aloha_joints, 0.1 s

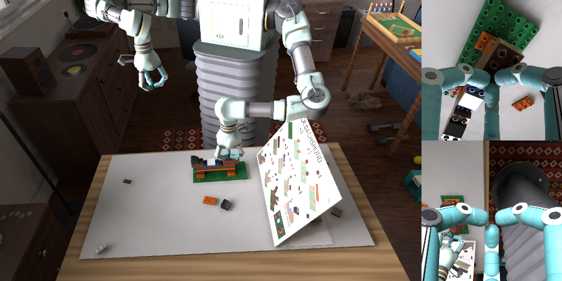R joints 105 43 -99 120 -112 104 44, 419 -181 341, 0 0 -100, -100 1 0, 10, tips 0 -13 133, 11 7 133, -11 6 133. L joints 61 34 -85 108 -149 105 130, 430 140 101, 0 0 -100, 1 100 0, 7, tips 0 13 132, 9 -6 132, -10 -6 132. Torso joints 492. Base. Camera 1120 458 906, -63 -36 -68, -45 89 -5
[1.062, 0.598, -1.477, 1.883, -2.607, 1.826, 2.268, 0.05, 0.000, 0.013, 0.132, 0.009, -0.006, 0.132, -0.010, -0.006, 0.132, 1.840, 0.748, -1.726, 2.099, -1.953, 1.811, 0.772, 0.07, 0.000, -0.013, 0.133, 0.011, 0.007, 0.133, -0.011, 0.006, 0.133, 0.492, 0.000, 0.000, 0.000]

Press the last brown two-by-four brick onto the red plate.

[1.044, 0.594, -1.479, 1.862, -2.615, 1.807, 2.266, 0.07, 0.000, 0.013, 0.133, 0.011, -0.007, 0.132, -0.011, -0.006, 0.133, 1.840, 0.748, -1.727, 2.096, -1.953, 1.811, 0.770, 0.07, 0.000, -0.013, 0.133, 0.011, 0.007, 0.133, -0.012, 0.007, 0.133, 0.492, 0.000, 0.000, 0.000]
